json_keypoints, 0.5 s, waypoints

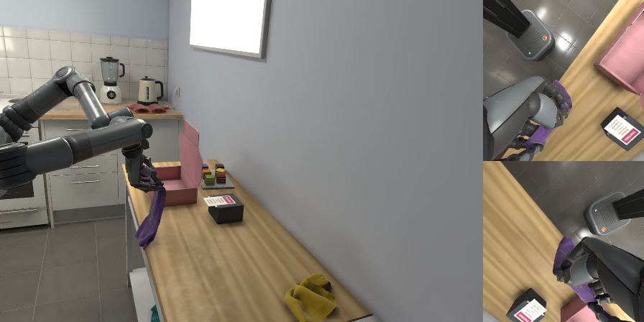R 641 -58 1014, 76 33 -56, -51 -23 -83, 0, tips 16 41 124, 24 51 125, 6 51 126, -13 48 121. L 620 47 1014, 82 -3 -57, 57 -2 82, 0, tips 18 -47 119, 25 -60 124, 6 -58 124, -13 -55 121. Base. Camera 672 -1138 1478, 21 92 -32, 98 -19 9
{"right": {"points": [550.2, -97.9, 1081.5, 646.5, -56.1, 1022.5, 636.2, -60.6, 1006.0], "thumb": [15.7, 40.9, 123.9], "index": [23.8, 51.1, 125.1], "middle": [5.6, 50.7, 126.2], "ring": [-12.7, 48.2, 121.4]}, "left": {"points": [521.4, 50.4, 1082.2, 625.7, 46.5, 1022.3, 614.3, 47.0, 1005.8], "thumb": [17.7, -47.5, 119.0], "index": [24.7, -60.2, 123.6], "middle": [5.6, -58.1, 124.1], "ring": [-13.3, -55.1, 121.3]}, "base": [0.0, 0.0, 0.000]}

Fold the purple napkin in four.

{"right": {"points": [571.7, -94.5, 1058.5, 668.1, -52.1, 1000.1, 657.9, -56.5, 983.5], "thumb": [21.8, 74.3, 106.9], "index": [21.9, 31.1, 115.4], "middle": [5.6, 37.2, 119.3], "ring": [-12.2, 48.1, 121.3]}, "left": {"points": [542.6, 54.9, 1059.2, 647.2, 50.6, 999.7, 635.9, 51.0, 983.2], "thumb": [20.7, -64.5, 110.1], "index": [23.7, -45.8, 117.9], "middle": [5.6, -49.7, 120.3], "ring": [-13.5, -55.8, 121.3]}, "base": [-0.5, 0.0, 0.000]}
